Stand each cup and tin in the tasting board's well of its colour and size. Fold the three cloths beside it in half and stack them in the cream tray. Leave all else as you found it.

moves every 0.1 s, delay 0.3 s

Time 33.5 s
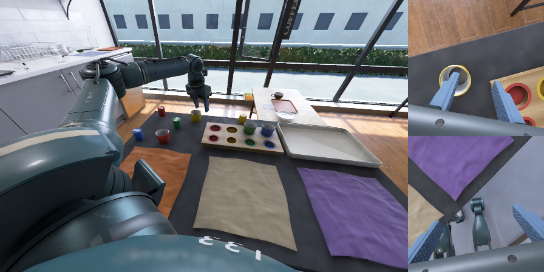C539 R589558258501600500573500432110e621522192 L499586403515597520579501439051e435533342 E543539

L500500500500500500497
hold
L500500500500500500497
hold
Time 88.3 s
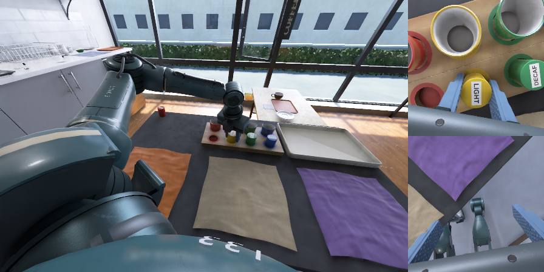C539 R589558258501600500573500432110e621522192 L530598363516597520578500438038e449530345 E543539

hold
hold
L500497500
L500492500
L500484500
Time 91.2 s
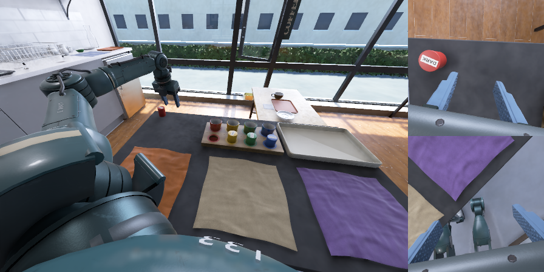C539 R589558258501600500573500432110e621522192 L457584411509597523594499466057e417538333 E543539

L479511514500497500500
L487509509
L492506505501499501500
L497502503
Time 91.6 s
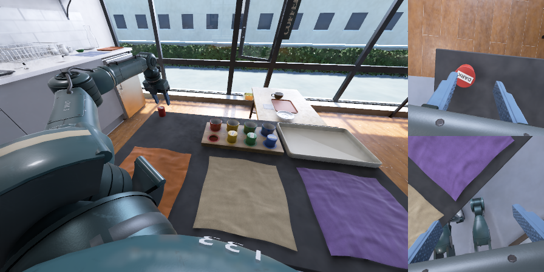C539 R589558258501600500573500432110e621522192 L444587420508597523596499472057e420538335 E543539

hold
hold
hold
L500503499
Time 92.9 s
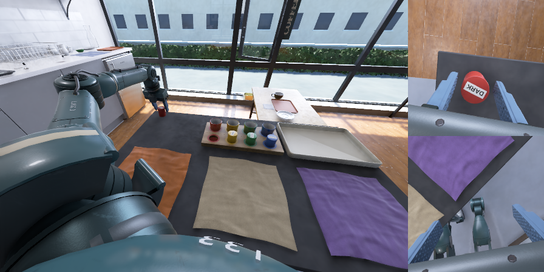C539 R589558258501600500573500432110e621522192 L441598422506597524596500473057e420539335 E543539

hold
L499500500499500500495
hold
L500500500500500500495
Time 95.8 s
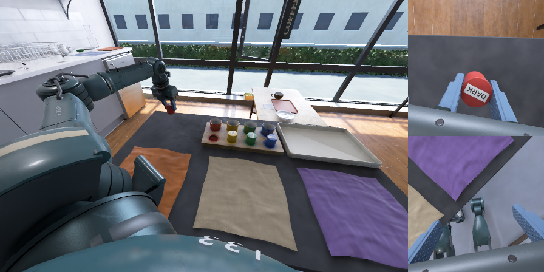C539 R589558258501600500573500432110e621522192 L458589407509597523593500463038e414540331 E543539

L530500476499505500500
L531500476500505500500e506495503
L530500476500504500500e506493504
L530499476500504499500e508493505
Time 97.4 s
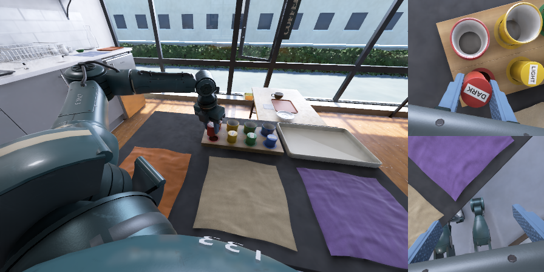C539 R589558258501600500573500432110e621522192 L509592367515597520579500439038e428534339 E543539

hold
hold
L499501499
L499503499
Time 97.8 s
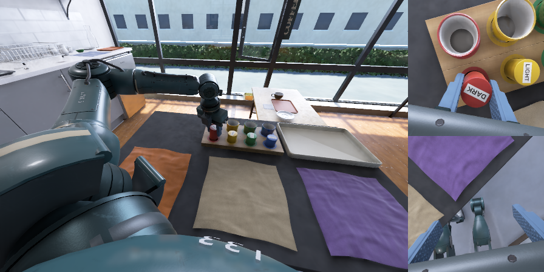C539 R589558258501600500573500432110e621522192 L511593366515597520579500438038e430533340 E543539

L500505499
L500506500
L500506500
L500506500
L500505500
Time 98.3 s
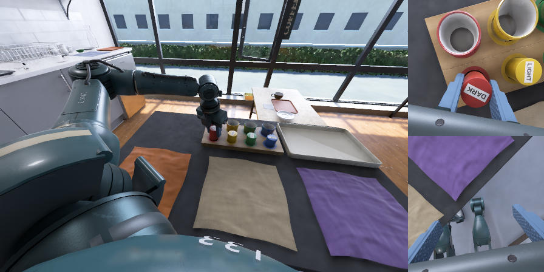C539 R589558258501600500573500432110e621522192 L511595366515597520579500438038e430533340 E543539

L500504500
L500503500
L500503500
hold
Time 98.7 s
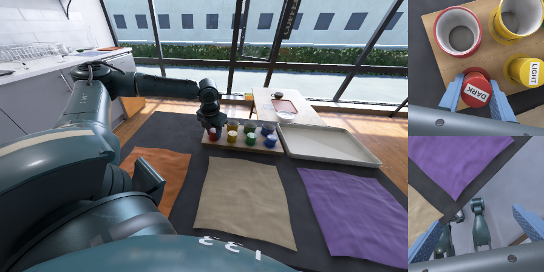C539 R589558258501600500573500432110e621522192 L511597366515597520579500438038e430534340 E543539

hold
hold
L500500500500500500513
hold
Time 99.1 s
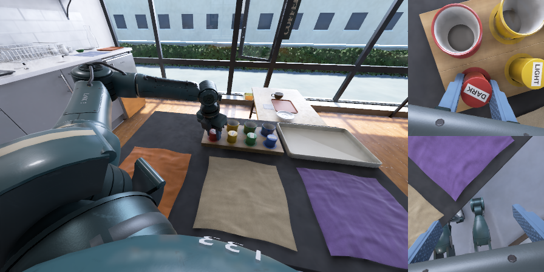C539 R589558258501600500573500432110e621522192 L511598366515597520579500438038e430534340 E543539

hold
hold
hold
hold
R499501501500499500500 L500496500
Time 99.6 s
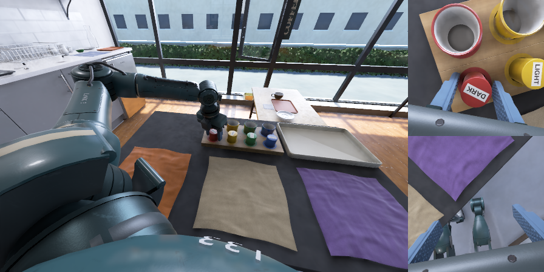C539 R589558258501600500573500432110e621522192 L511598366515597520579500438051e430534340 E543539

R497501502500498500497 L500491500
R494503505500495500500 L500483500
R490505507500492500495 L499476499500501500500
R486507510500489500500 L497474495500505501500
R483508513500487500497 L495477490500509502500
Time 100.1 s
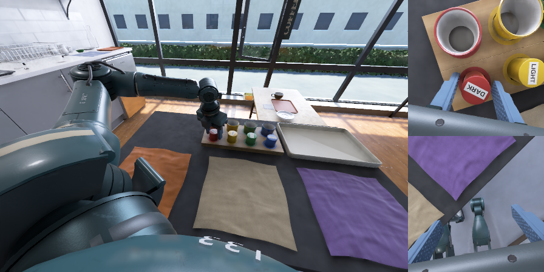C539 R589559258501600500575500434107e621522192 L511596366515597520579500438051e430534340 E543539

R483508513500487500500 L494484487500512502500
R484507512500488500495 L493491486499514502500
R484508512500488501500 L493496486499516503500
R483509513500487501496 L493499486500516503500e494498496
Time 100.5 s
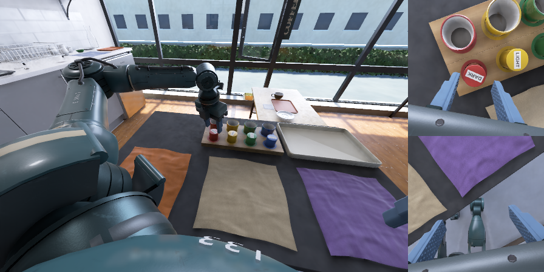C539 R582562263501600500585499448099e620523199 L509585363516597518572501431051e428533339 E543539

R482509514501486500500 L494500487500516503500
R482509514501485500495 L494500487500516503500
R482509514500486500500e494499521 L494501488499515503500
R482509513500486500496 L494501488499515503500
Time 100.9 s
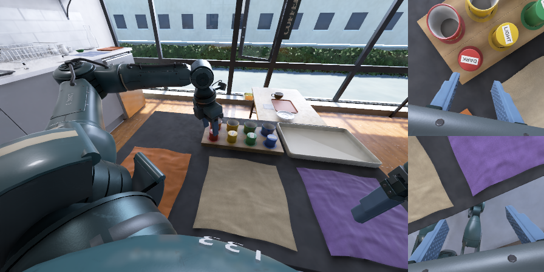C539 R575566269500600500594500466090e619523208 L506583356516598514554504416051e424532337 E543539

R482508513500486500500 L494500488500516502500
R482509514500486501495 L494500488500516502500
R482509514500486500500 L494500489500515503500
R482509514500486500496 L494501489499515503500
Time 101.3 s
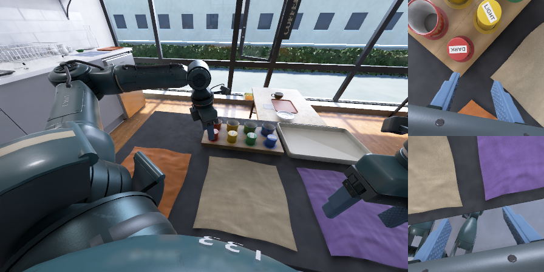C539 R567570275501600500599499487081e617524218 L504584351514599510532505405051e422533336 E543539

R482509514501486500500 L494501489499516503500
R482509513501486500495 L494501490500516503500
R482509513500486500500 L495501490500516503500
R482509514500486501496 L495501490500516503497
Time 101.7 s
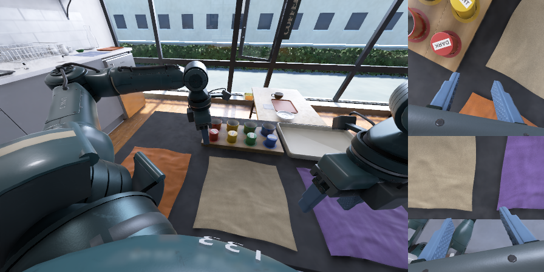C539 R559574281500600500600500509072e613526228 L501584346512599506508505400051e420535335 E543539

R482509514500486501500 L495502491499515503500
R482509513500486500496 L495502491499515502500
R482509513500486500500 L495502492500516502500
R482508514501486500495 L496502493500516503500
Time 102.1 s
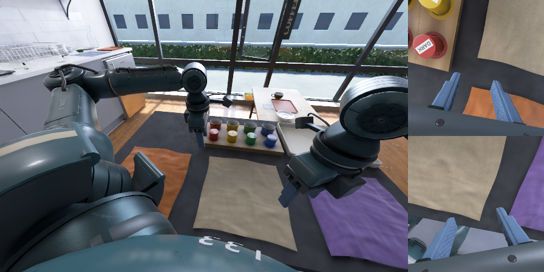C539 R550578287500600500595500531063e608528237 L499584341509600504483505402048e419535334 E543539

R482508514501486500500e485501516 L497502494500516503500
R482509513500486500496 L497502494500515503500
R482509514500486500500 L496503495500515503500
R483509513500487501497 L497503496499515502500
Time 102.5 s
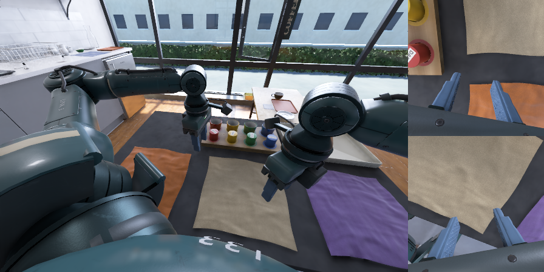C539 R542582293500600500586500551054e602531245 L497585338505600501459503409048e419536334 E543539

R485507511501489501500 L498503497499513502500e500495500
R489505509501491500500 L498502497500510502497
R493504506500494500500 L499501498500507501497
R495503504500497500500 L499501500500504501500
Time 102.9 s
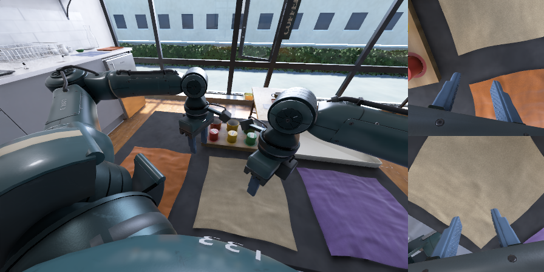C539 R535585299500600499574501567047e595533252 L495586336502600500439501421048e420536335 E543539

hold
L500500500
hold
hold
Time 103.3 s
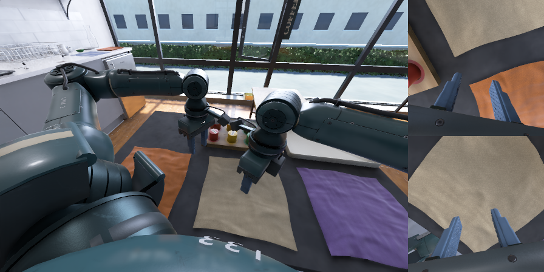C539 R532587301500600500568500573047e591534255 L495587335500600500432500427045e420534335 E543539

B500500503
B500501513
R500500500500499500500 B501503526
B502505540
B502506551
B502507561
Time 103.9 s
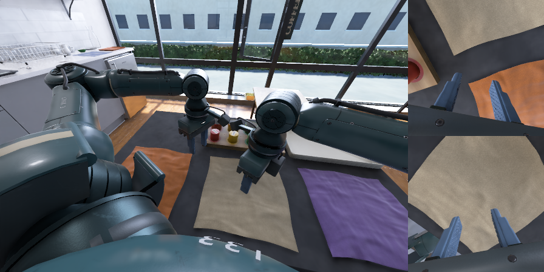C539 R532587301500600500568500573047e591534255 L495587335500600500432500427045e420534335 E543539

B502508567
B502508571
B502508572
B502508571
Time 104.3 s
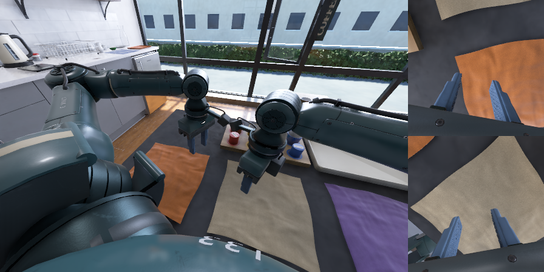C539 R532587301500600500568500574047e591534255 L495587335500600500432500427045e420534335 E543539

B501507567
B501506559
B501506550
B502505539
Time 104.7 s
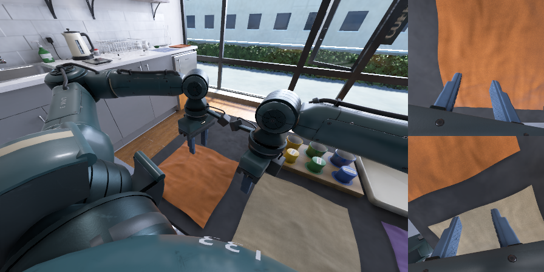C539 R532587301500600500568500573047e591534255 L495587335500600500432500427045e420534335 E543539

B501503526
B500501513
hold
hold
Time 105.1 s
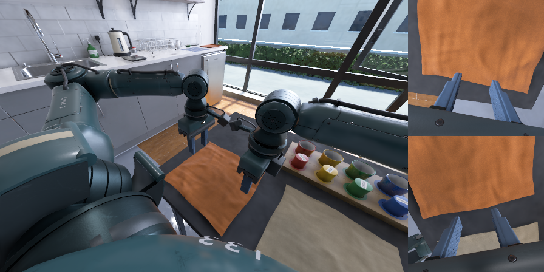C539 R532587301500600500568500573047e591534255 L495587335500600500432500427045e420534335 E543539

hold
hold
hold
E488504
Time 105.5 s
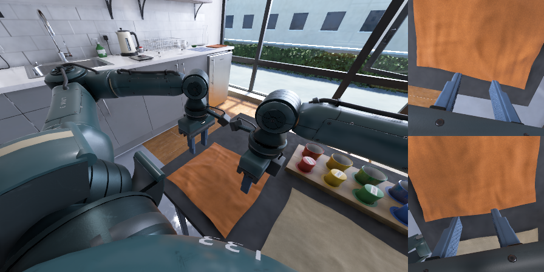C539 R532587301500600500568500573047e591534255 L495587335500600500432500427045e420534335 E543539

E461513
E429523
E408530
E406531
E427524
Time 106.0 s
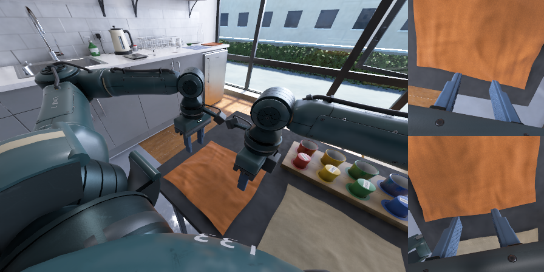C540 R528587303500600500564500577047e589534260 L489586335500600500436500423045e414534330 E540540

hold
hold
hold
hold
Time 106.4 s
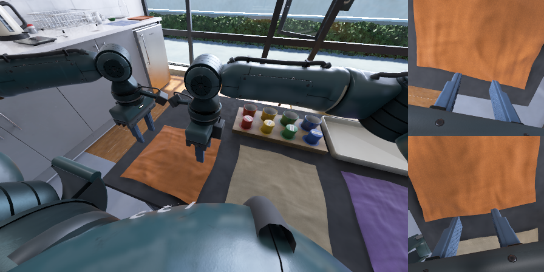C548 R497584309500600500530500595047e571531292 L450584324500600500469500405045e382531292 E518548

hold
hold
hold
R500501500 L500501500
R500503500 L500503500
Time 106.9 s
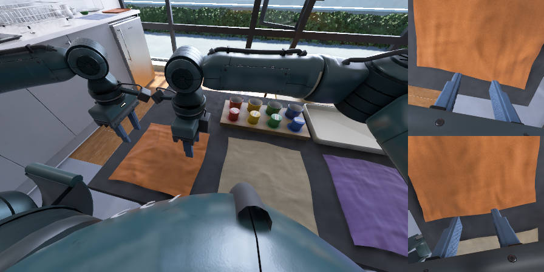C549 R492583309500600500524500597047e567531296 L444583321500600500476500403045e379531284 E514549

R501507501 L500507501
R501510501 L501510501
R501514501500499500500 L501514501500499500500
R501517501 L500516501
R500518501 L500517501
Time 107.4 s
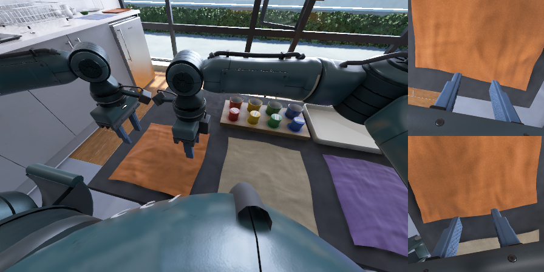C549 R493586309500600500524500597047e567531297 L444585321500600500476500403045e379531285 E514549

R500517501 L500518500
R500517501 L500518500
R500517500 L500517500
R500515500 L500514500
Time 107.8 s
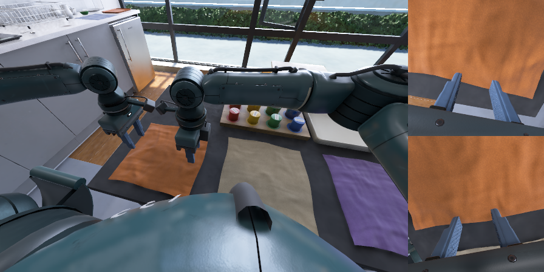C549 R493593309500600500523500597047e567535297 L444593321500600500477500403045e379532285 E514549

R500511499 L500511500
R500507500 L500507500
R500505500 L500504500
hold
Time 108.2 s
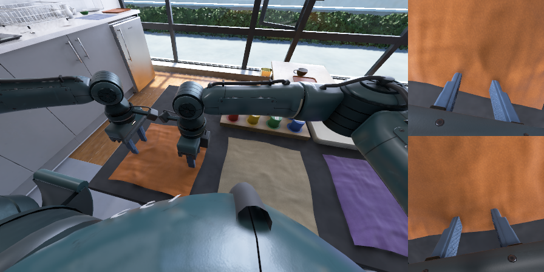C549 R493600309500600500523500597047e567539297 L444600321500600500477500403045e379534286 E514549

R500501500500500500497 L500501500
hold
hold
hold
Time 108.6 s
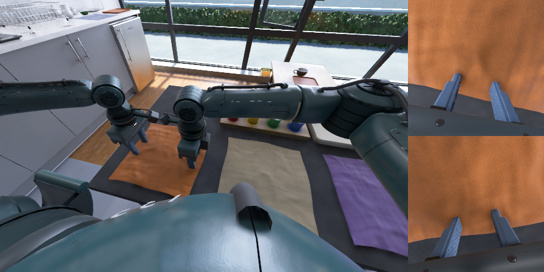C549 R493601310500600500523500597047e567540297 L444601322500600500477500403045e379534286 E514549

hold
hold
R500502499499500500496 L500502500500500499495
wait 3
R500502499500500500494 L500502500500500500494
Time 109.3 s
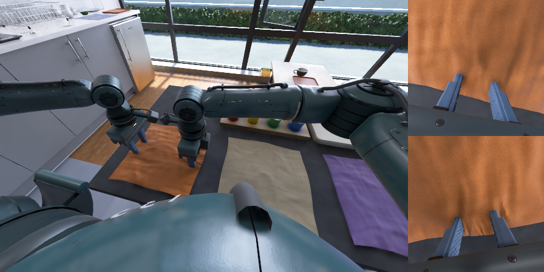C549 R493601310500600500523500597040e567540297 L444601322500600500477500403040e379535286 E514549

hold
hold
R500502499499500500495 L500502500500500500495
hold
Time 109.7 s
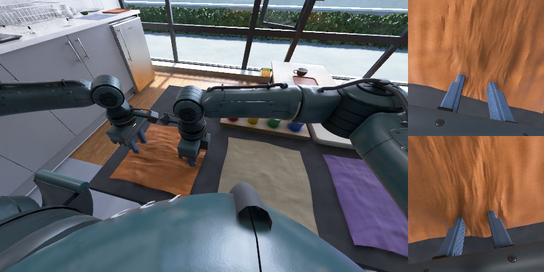C549 R493601310500600501523499597034e567540297 L444601322500600500477500403035e379535286 E514549

hold
R500502500499500500494 L500502500500500500494
hold
hold
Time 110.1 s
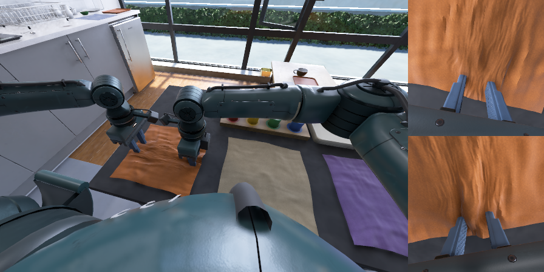C549 R493601310500600501523499597030e567540297 L444601322500600500477500403030e379535286 E514549

R500502499500500500495 L500502500499500500495
hold
L500502500
R500502500499500500494 L500502500500500500495
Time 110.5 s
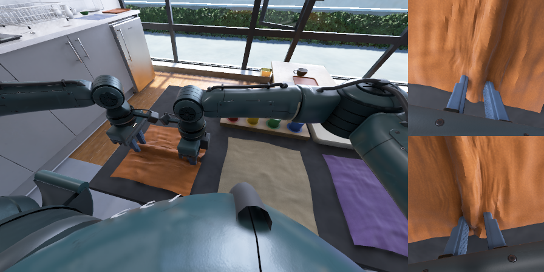C549 R493601310500600500523500597020e567540297 L444601322500600500477500403021e379535286 E514549

hold
hold
R500502499500500500496 L500502500500500500495
hold
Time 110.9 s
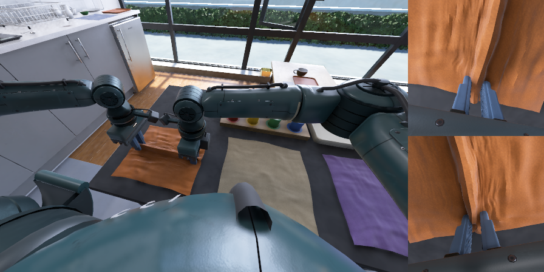C549 R493601310500600500523500597014e567540297 L444601322500600500477500403015e379535286 E514549

hold
hold
R500502500499500500496 L499502499499500500496
hold
L500502500500499500504
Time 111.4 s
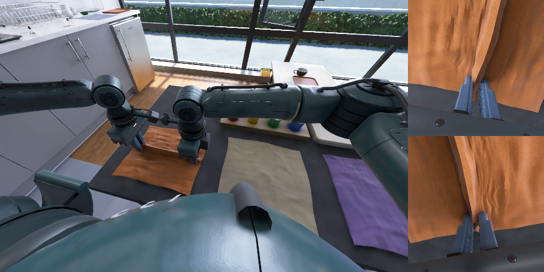C549 R493601310500600501523499597011e567540297 L444601322500600501477501403011e379535286 E514549

R501503499500500500500
hold
hold
L499502500499501500495
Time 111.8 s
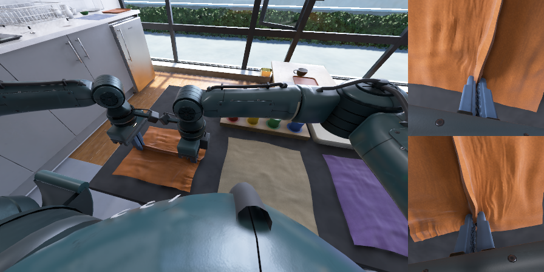C549 R493601310500600500523500597005e566540297 L444601322500600500477500403005e379535286 E514549

hold
hold
hold
hold
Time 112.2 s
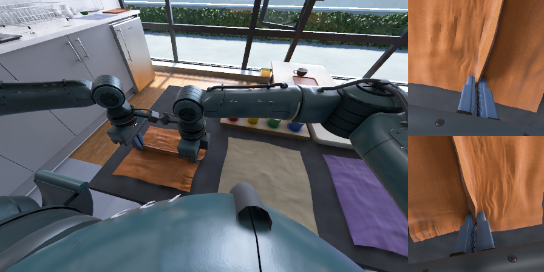C549 R493601310500600501523499597005e567540297 L444601322500600500477500403002e379535286 E514549

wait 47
R501501499 L500500500
R501498499 L500498500
R501494500 L500493500
R500489500500500500495 L500488500
R500483500e499489500 L499483500
R501480500e502485499 L500480500
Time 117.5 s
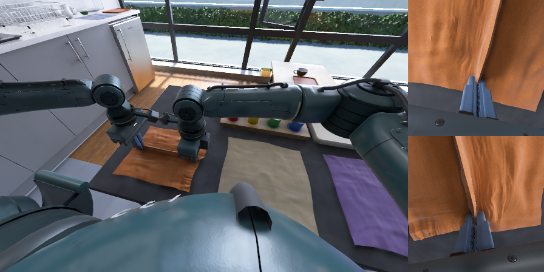C549 R493601309500600500523500597004e567540297 L444601322500600500477500403002e379534286 E514549

R501479500 L500479500e498496497
R500479500 L500479500500500500500e501495499
R500478501 L500478501e501494500
R500479500 L499480500e500496499
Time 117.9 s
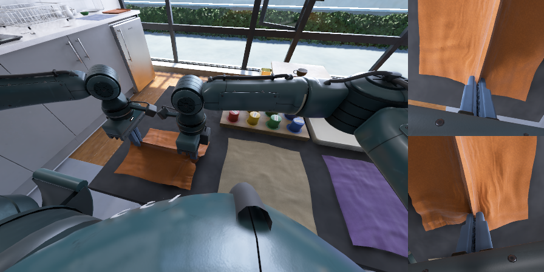C549 R493594309500600500523500597002e567536297 L444594322500600500477500403002e379533286 E514549

R500479500 L500479500e500494499
R500479500 L500479501
R501479501 L500479501
R501479500 L500479500
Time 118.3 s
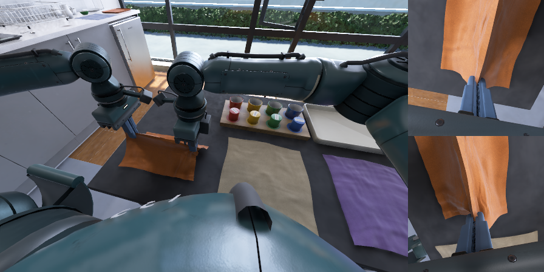C549 R493584309500600500523500597002e567531296 L444584321500600500477500403002e379531285 E514549

R500479500 L500479500
R500480500 L499480501
R500483500 L499483501
R501487500 L500486500
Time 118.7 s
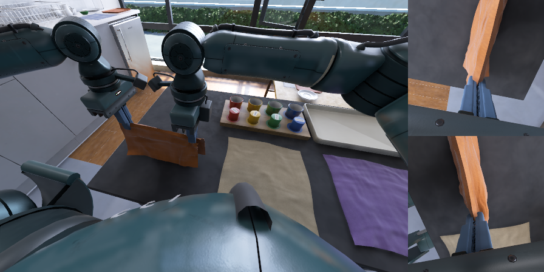C549 R493575309500600500523500597002e567526296 L444574321500600500477500403002e379528285 E514549

R500491500 L500491500
R500495500 L500495500
hold
hold
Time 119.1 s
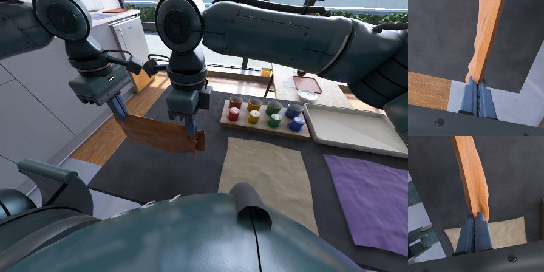C549 R493567309500600500523500597002e566522295 L444566321500600500476500403002e380526285 E514549

hold
hold
hold
hold
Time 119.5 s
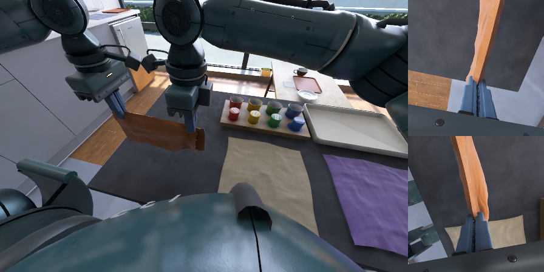C549 R493565309500600500523500597002e566522295 L444565321500600500477500403002e380526286 E514549

hold
hold
hold
hold
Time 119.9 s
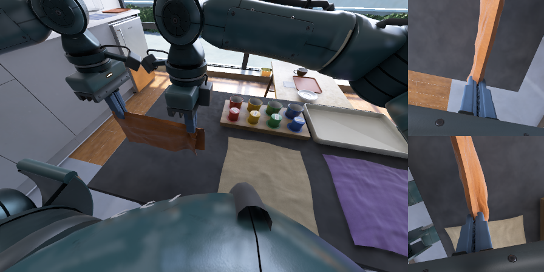C549 R493566309500600500523500597002e566522295 L444565321500600500477500403002e380526286 E514549

hold
hold
hold
hold
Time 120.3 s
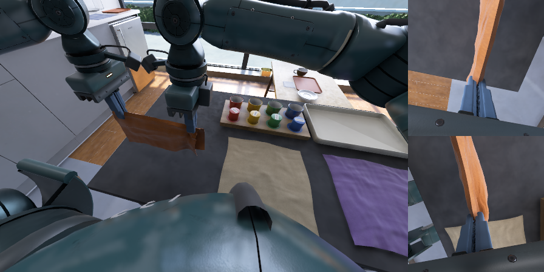C549 R493566309500600500523500597002e566522295 L444565321500600500477500403002e380526286 E514549

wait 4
B500498500
B500495500
R501499500 B500490500
B500486500
B500483500
B500480501
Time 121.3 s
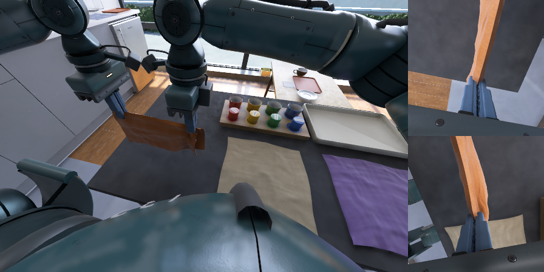C549 R493566309500600500523500597002e566522295 L444565321500600500477500403002e380526286 E514549

B500477501
B501474501
B501471501
B500469501
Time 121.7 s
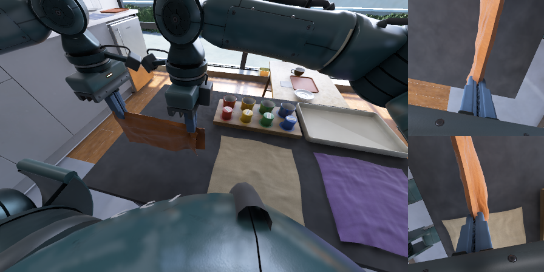C549 R493565309500600500523500597002e566522295 L444565321500600500477500403002e380526286 E514549

B500467500
R500500500 B500465501
B501464501
B501464501
